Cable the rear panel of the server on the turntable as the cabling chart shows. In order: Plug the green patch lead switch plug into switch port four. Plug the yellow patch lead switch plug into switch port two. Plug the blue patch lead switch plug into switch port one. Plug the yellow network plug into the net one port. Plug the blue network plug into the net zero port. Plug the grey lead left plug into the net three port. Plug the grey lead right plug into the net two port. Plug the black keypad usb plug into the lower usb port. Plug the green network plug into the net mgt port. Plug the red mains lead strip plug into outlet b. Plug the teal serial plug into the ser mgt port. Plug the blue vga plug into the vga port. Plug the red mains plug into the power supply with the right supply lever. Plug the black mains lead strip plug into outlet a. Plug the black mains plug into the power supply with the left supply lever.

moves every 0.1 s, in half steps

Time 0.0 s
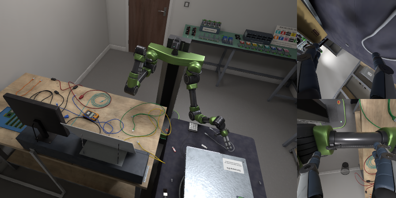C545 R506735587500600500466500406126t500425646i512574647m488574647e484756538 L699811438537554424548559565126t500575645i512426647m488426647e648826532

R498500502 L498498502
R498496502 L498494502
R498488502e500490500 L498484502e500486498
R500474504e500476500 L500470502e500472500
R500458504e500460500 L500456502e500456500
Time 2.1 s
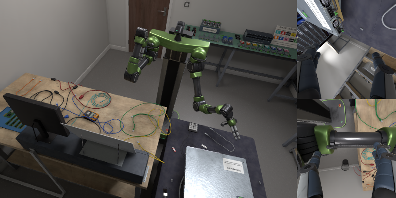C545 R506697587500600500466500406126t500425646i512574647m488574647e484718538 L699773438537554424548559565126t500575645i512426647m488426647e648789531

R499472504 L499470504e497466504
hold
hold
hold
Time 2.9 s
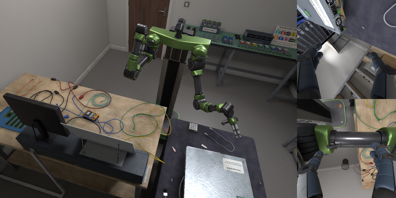C545 R506690587500600500466500406115t500433646i512565647m488565647e483711538 L699770438537554424548559565115t500567646i512434647m488434647e648785531

R448438500538498501500t500510499i500490499m500490499 L465504496487498510500t500489500i500511500m500511500
R431452496563494504500t500511500i500489500m500489500 L453506494482496516500t500489500i500511500m500511500
R418464490579492506500t500505501i500496501m500496501 L447508492476496521500t500498500i500500499m500500499
R403468484590488509500t500519501i500486501m500486501 L438508489473494526500t500490500i500507500m500507500
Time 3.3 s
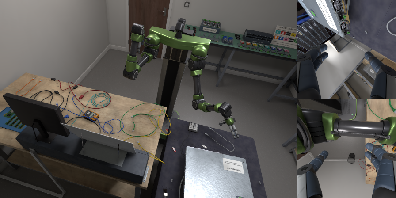C545 R497681587498596528468526409091t500445646i512553647m488553647e483715538 L693771437535550421543567561093t500556646i512446647m488446647e645786533

R391470479592484511500t500503500i500498500m500498500 L432510490473494529500t500498500i500503500m500503500
R376470475594480511500t500516499i500487500m500487500 L424510491474494533500t500497499i500505500m500505500
R363470469594478511500t500495499i500502499m500502499 L421508494474494535500t500489499i500509500m500509500
R350472462592472511500 L415510494475492539500t500474497i500520499m500520499
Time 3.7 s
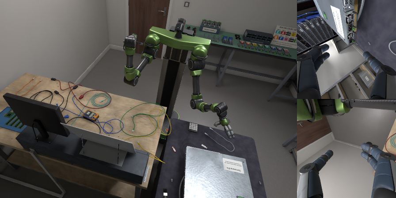C545 R478675584490570570473566430070t500457646i512544647m488544647e483733541 L682773435530544415528581551081t500549645i512451647m488451647e642789537

R343474453590468511500 L411510495475492541500t500502500i500499500m500499500
R336478448586464512500i500503500m500503500 L409510497479492543500
R334480444582462512500 L409508499481492545500
R334484442578460509500 L409508501484492546500
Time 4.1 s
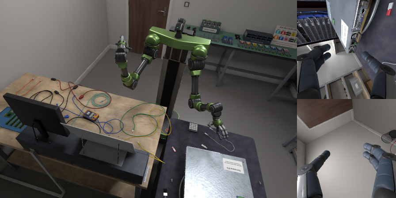C545 R453670576473529592477590464083t500449645i512550647m488550647e481749549 L668774434525539411506591541081t500549646i512452647m488452647e638792541

R333488440573458507500 L410508503486494546500
R333492440569456504500 L410508505488494548500
R333494440565454502500 L408508507492494549500
R333496440563452500500 L406506508494492551500
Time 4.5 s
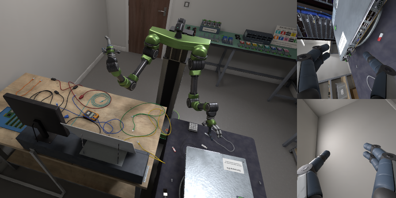C545 R430668568455497589479597492083t500449645i512550647m488550647e478759558 L655776434520538409484592535083t500551645i512450647m488450647e635794544

R335498440560450499500 L404504510496492551500
R335498440558450497500 L403506512498492553500
R336500442558448493500 L401504514503494554500
R338500441559446491500 L395502517505494558500
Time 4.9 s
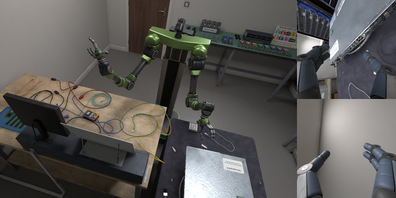C545 R400667556432469566478595522083t500449645i512550647m488550647e473765566 L638777435512541410454583532084t500551645i512450647m488450647e632795546

R338502441561444486500 L392500519509494559500
R339504439562442482500 L386498524514492563500
R348504442562444480500 L388494524516492563500
R390502459546458484500 L416494520514494547500
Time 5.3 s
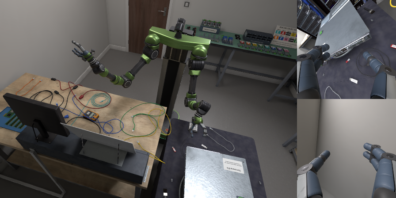C545 R374668545414459531475586545083t500449645i512550647m488550647e466765575 L620777438501548413429562533084t500551645i512450647m488450647e630795546

R439500477
L483498506503500512500
hold
hold
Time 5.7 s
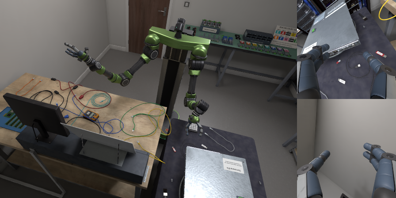C545 R365668541410460517474581552083t500449645i512550647m488550647e462764578 L613777439497552414422552534084t500551645i512450647m488450647e629795546

hold
hold
hold
R504496503
R507494505 L502498504
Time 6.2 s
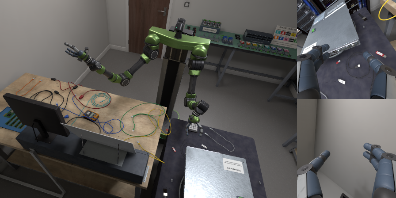C545 R365668541410460517474581552083t500449645i512550647m488550647e462764578 L613777439496551414422552534084t500551645i512450647m488450647e629795547

R507494505
hold
L502498502
hold
hold
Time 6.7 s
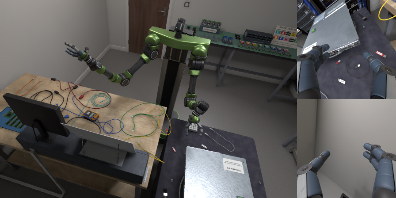C545 R366668542410460517474581552083t500449645i512550647m488550647e462764578 L613777440496551414422552534084t500551645i512450647m488450647e629795547

R481500492511490495500 L483496506503498512500
R460502483521484489500 L465494510509498521500
R458502483523482489500 L461494513509498523500
R468502488517486492500 L469494510506498517500
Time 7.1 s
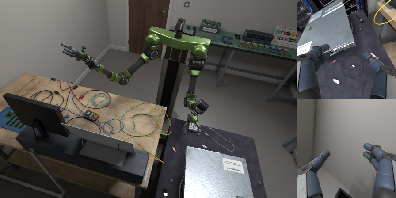C545 R360669539407463507473577558083t500449645i512550647m488550647e460763580 L609776441492554416417543535084t500551645i512450647m488450647e628795546

R483500492511490495500 L481496506503498512500
R487500494509492495500 L485496506503500510500
R476504489517488490500 L475494509508498517500
R459510481528480484500 L458490515513498527500
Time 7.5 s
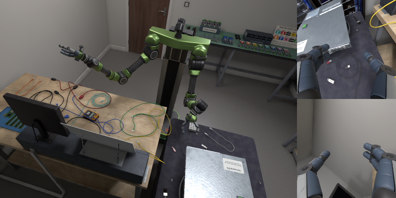C545 R357669537406466499472574562083t500449645i512550647m488550647e458761581 L605776442489556418414536535084t500551645i512450647m488450647e628795546

R436522470545470474500 L430482523521496540500
R423534463558462465500 L411476531528494551500
R427546461567458457500 L399468535533494556500
R437556461573458453500 L400462537535494558500
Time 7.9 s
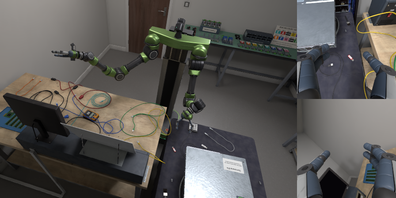C545 R345676530404487474471558576083t500449645i512550647m488550647e450754585 L591772446476563426407507535084t500551645i512450647m488450647e626795545

R458564467574458450500 L404456538537496558500
R476568471574458449500 L410452537539496556500
R501570476574458447500 L416448537541496553500
R520570481572456445500 L420442536541496553500
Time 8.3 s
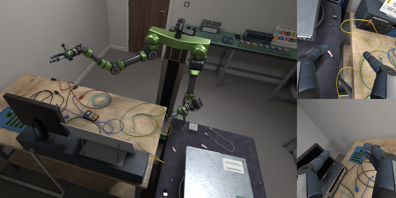C545 R340688524414527456465533588083t500449645i512550647m488550647e442739588 L576765452459568439409472530084t500551645i512450647m488450647e623793542

R540568485572456445500 L426440535541498551500
R553564489570456445500 L433440532538498550500
R556550493562458450500 L449446526536500544500
R552536496553462455500 L462456521531500537500
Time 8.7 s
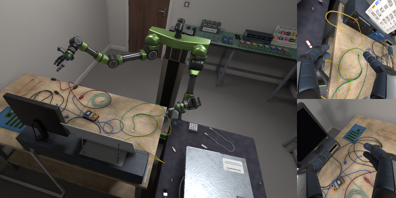C545 R347699522438564456451512586083t500449645i512550647m488550647e438720588 L565756457442566452420444520084t500551645i512450647m488450647e621791539

R546526498538470467500 L474466517522500528500
R542518499527480476500 L480474515514500518500
R536516500514488486500 L483478512507500511500
R528512501 L487482508
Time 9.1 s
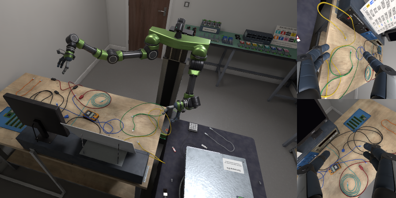C545 R354703521451578460443507582083t500449645i512550647m488550647e438707587 L561752459435564458426435515084t500551645i512450647m488450647e620791538

R520508500 L493488505
hold
R508500501
hold
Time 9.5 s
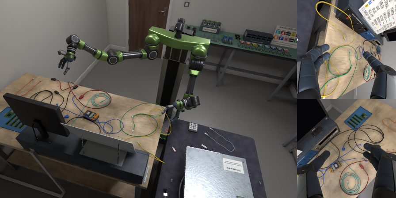C545 R355704521452578460442507581083t500449645i512550647m488550647e438709586 L560751459435563458426434515084t500551645i512450647m488450647e620790538

L504498501
hold
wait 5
R504494500 L502496502
R504484500e501482496 L502486502e500486498
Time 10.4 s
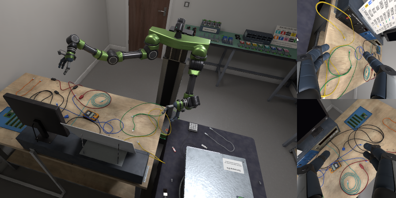C545 R355704521452578460442507581083t500449645i512550647m488550647e438710586 L560751459435563458426434515084t500551645i512450647m488450647e620790538

R504470501e501466496 L502470502e500470498
R504452501e502450498 L502454502e500454498
R504438503e502436498 L504438501e499444494
R504430503e502428498 L504432501e497438490
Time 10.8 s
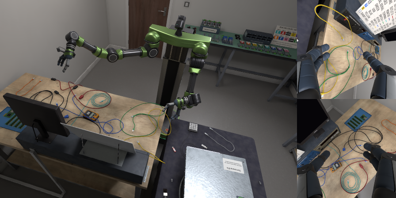C545 R355696521452578460442507581083t500449645i512550647m488550647e438703586 L560743459435563458426434515084t500551645i512450647m488450647e620785537

R504432501e502430498 L504434501e499438492
R504438501e502436498 L502440502e498440496
R504440501e502438498 L502442502e500442498
R504442501e502440498 L502442502e500442498
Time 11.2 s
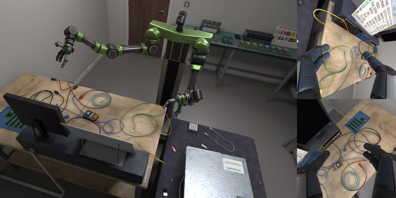C545 R355687521453578460442507581083t500449645i512550647m488550647e438693586 L560734459435563458426434515084t500551645i512450647m488450647e620775537

R504442501e502440498 L502444502e500444500
R504440501e502440498 L504442501e500442498
R504442501e502440498 L504444501e500442500
R504440501e502438498 L504442501e500442498
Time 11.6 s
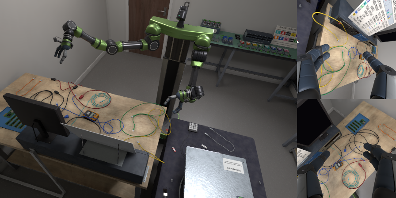C545 R355678521453578460442507581083t500449645i512550647m488550647e438685586 L560725459435563458426434515084t500551645i512450647m488450647e620767537

R504442503e502442498 L502444502e500444500
R504450503e502448498 L502450502e500446504
R504462503e502460498 L502464502e501454508
hold
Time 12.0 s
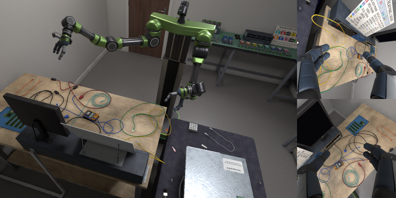C545 R355671521452578460442507581083t500449645i512550647m488550647e438677586 L560718460435563458426434515084t500551645i512450647m488450647e620758537

R504490501
hold
hold
L504496501
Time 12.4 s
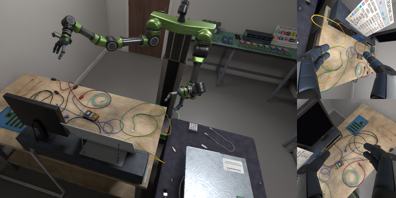C545 R355670521452578460442507581083t500449645i512550647m488550647e438676586 L560717459435563458426434515084t500551645i512450647m488450647e620757538

hold
hold
R514516482505494507500t500506500i500494500m500494500
R525538459512488519500t500512500i500488500m500488500
R540566429522476534500t500512500i500488500m500488500
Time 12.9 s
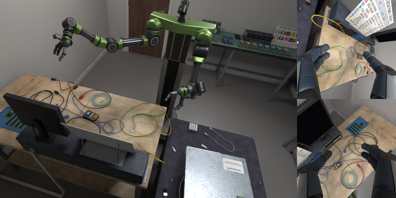C545 R357674517450577461439501579068t500457646i512542647m488542647e438678584 L560717460435563458426434515084t500551645i512450647m488450647e620757538

R551586409532466548500t500512500i500488500m500488500
R565598393539456556500t500512500i500488500m500488500
R575602388544450559500t500512500i500488500m500488500
R583600389546446559500t500512500i500488500m500488500
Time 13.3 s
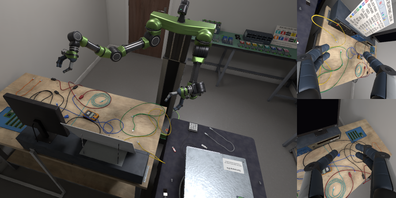C545 R366689501437568462428466560040t500472646i512528647m488528647e446693573 L560717459435563458426434515084t500551645i512450647m488450647e620757538

R587596392547442557500t500504499i500497499m500497499
R594592398549440552500t500516495i500488497m500488497
R598590399548438548500t500503499i500498499m500498499
R603588405550436546500t500514495i500488497m500488497 L502498502
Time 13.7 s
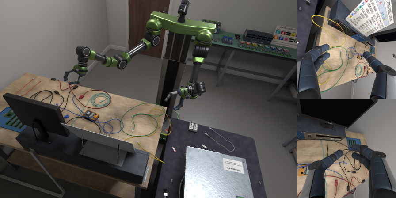C545 R379704484432559457429434523021t500482643i512520645m488520645e457704563 L560717460435563458426434515084t500551645i512450647m488450647e620757538

R606586408550434542500t500496502i500500501m500500501
R610586414551432540500t500506499i500494499m500494499
R613588418551430536500t500493503i500504502m500504502
R617588423553430534500t500495502
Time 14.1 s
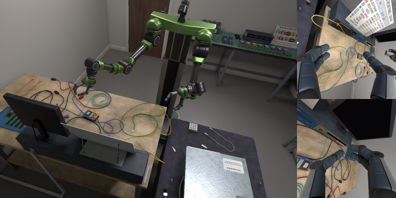C545 R396718470436557448445419478017t500483644i512517646m488517646e469711556 L560717459435563458426434515084t500551645i512450647m488450647e620757538

R620588429552428530500
R623590436552428528500
R626590444551426524500
R629592454553426522500
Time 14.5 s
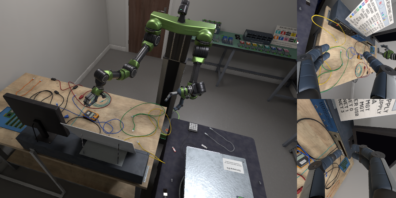C545 R415732459449564442474425440024t500479645i512520646m488520646e479716550 L560717459435563458426434515084t500551645i512450647m488450647e620757538

R630592460553424520500
R633594467553424518500
R634594475552424514500
R635596485552424512500
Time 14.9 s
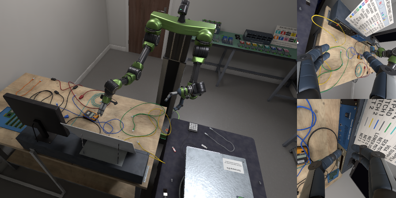C545 R436748454466576445511445417024t500479645i512520646m488520646e490719547 L560717459435563458426434515084t500551645i512450647m488450647e620757538

R636594493552424512500
R635596503552424510500
R636596511552422510500
R635596520551422508500
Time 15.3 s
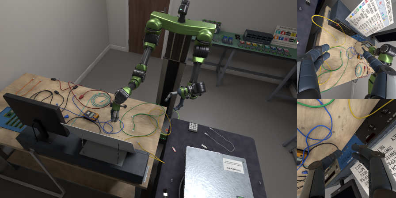C545 R458763454482589458549470418024t500479645i512520646m488520646e500723545 L560717459435563458426434515084t500551645i512450647m488450647e620757538

R636598525551422506500
R633598534549422504500
R632598540549420504500
R624594545545418503500
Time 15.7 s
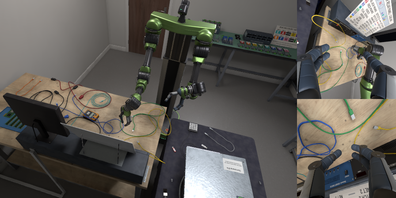C545 R479779459494597478580492441024t500479645i512520646m488520646e510729546 L560717459435563458426434515084t500551645i512450647m488450647e620757538

R614586544542422501500
R591570539530440500500
R566552532518462500500
R539532523508480501500
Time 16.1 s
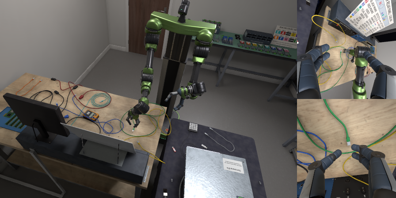C545 R494790465498600493595500468024t500479645i512520646m488520646e518735550 L560717459435563458426434515084t500551645i512450647m488450647e620757538

hold
hold
R502500504
hold
hold
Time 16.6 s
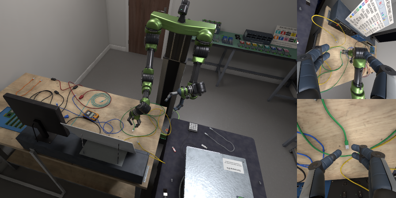C545 R495792466498600494596500471024t500479645i512520646m488520646e520737551 L560717459435563458426434515084t500551645i512450647m488450647e620757538

hold
hold
R496500502
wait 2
R499498504
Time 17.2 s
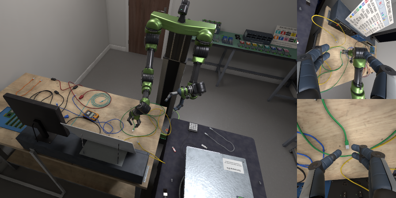C545 R495792466498600494596500471024t500479645i512520646m488520646e519737551 L560717459435563458426434515084t500551645i512450647m488450647e620757538

hold
hold
hold
R500518504500496498500
R501538506500492498500
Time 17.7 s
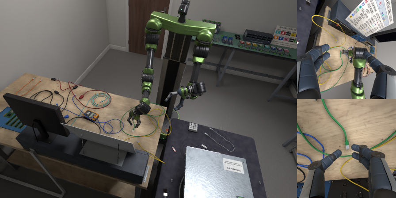C545 R495793466498600493596500471024t500479645i512520646m488520646e519737551 L560717459435563458426434515084t500551645i512450647m488450647e620757538

R501554508500490498500
R501558506500490500500
R501550506
R502540504
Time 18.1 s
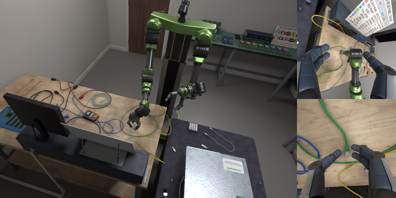C545 R495802467499600494597500476024t500479645i512520646m488520646e519738552 L560717459435563458426434515084t500551645i512450647m488450647e620757538

R502528504
R500522502
R500516502
R499512504
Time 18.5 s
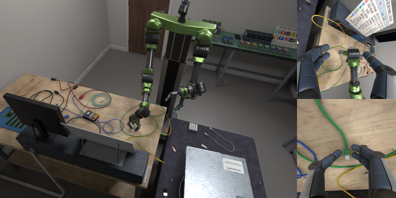C545 R495806467499600494597500476024t500479645i512520646m488520646e519738552 L560717459435563458426434515084t500551645i512450647m488450647e620757538

hold
R500502504
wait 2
Rt500503500i500497500m500496500
Rt500504500i500496500
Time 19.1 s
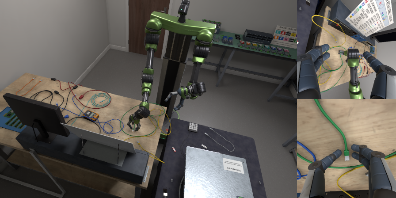C545 R495806467499600494597500476023t500479645i512520646m488520646e519737552 L560717459435563458426434515084t500551645i512450647m488450647e620757538

Rt500504500m500495500
Rt500504500i500496500m500495500
Rt500504500i500496500m500495500
Rt500504500m500495500
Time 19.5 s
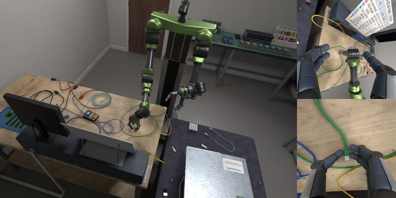C545 R495806467499600494597500476013t500485645i512516646m488514647e519737552 L560717459435563458426434515084t500551645i512450647m488450647e620757538

Rt500504500i500496500m500495500
Rt500499500i500496501m500501500
Rm500501500
Rt500508497i500496498m500493497
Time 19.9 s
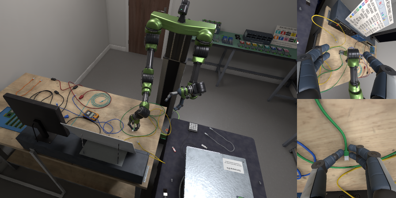C545 R495806467499600494597500476011t500485646i512513647m488513647e520737552 L560717459435563458426434515084t500551645i512450647m488450647e620757538

Rt500517493i500491496m500486495
Rt500522489i500486493m500482492
Rt500520490
hold
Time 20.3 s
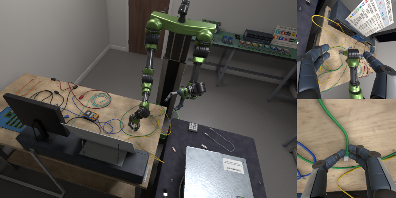C545 R495806467499600494597500476005t500489644i512512646m488511647e519737552 L560717459435563458426434515084t500551645i512450647m488450647e620757538

Rt500516492i500488495m500484493
Rt500514494i500490496m500486494
Rt500513494
Rm500487494
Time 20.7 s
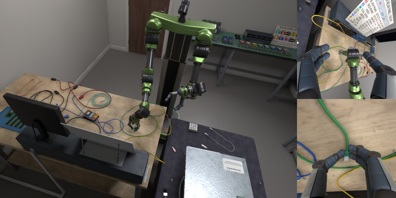C545 R495807467499600494597500476006t500489644i512512645m488512647e519738552 L560717459435563458426434515084t500551645i512450647m488450647e620757538

hold
Rt500512495i500491497m500487495
hold
hold
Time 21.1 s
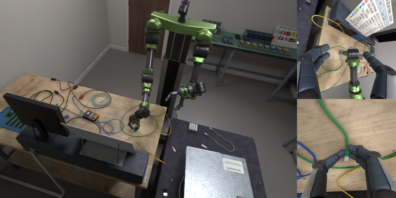C545 R495806467499600494597500476006t500489644i512512646m488512647e519738552 L560717459435563458426434515084t500551645i512450647m488450647e620757538

hold
hold
hold
Rt500513494i500491496m500486494
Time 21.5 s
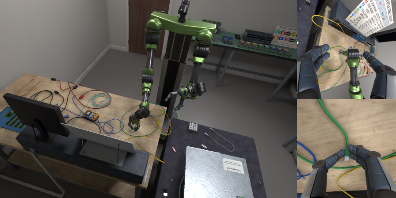C545 R495806467499600494597500476006t500489644i512511646m488512647e520737552 L560717459435563458426434515084t500551645i512450647m488450647e620757538

R498498502t500516492i500489495m500484493
R495478489
R490452471t500512495i500492497m500487495
R482420456
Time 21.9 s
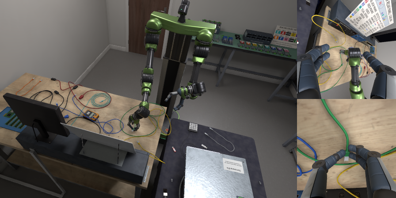C545 R495804465499600494597500476005t500489644i512512646m488512647e519736550 L560717459435563458426434515084t500551645i512450647m488450647e620757538

R474398451500500500500
R451384476508500501500i500491496
R425378511517502504500
R399384549519506504500
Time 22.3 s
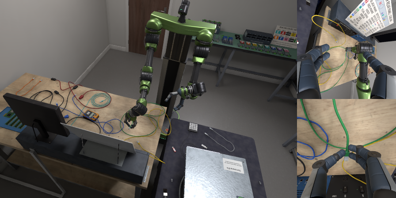C545 R488788460498600497597501476006t500489644i512512646m488512647e516727544 L560717459435563458426434515084t500551645i512450647m488450647e620757538

R382396573516510500500t500513494i500490496m500486494
R370414587512512497500t500515493i500488495m500485493
R362426594505514493500t500517492i500487495m500483493
R357440596499514492500t500518491i500486494m500482492
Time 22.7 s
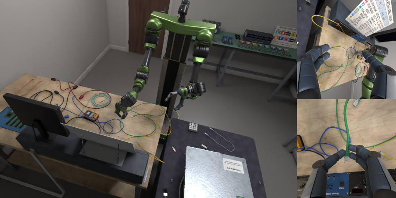C545 R466772473499600504595502470005t500490644i512512646m488512647e507730548 L560717459435563458426434515084t500551645i512450647m488450647e620757538

R353450597493514491500
R351458599489514491500
R349464599483514494500t500513494i500489496m500486494
R351468601479514496500t500511495i500491496m500487495
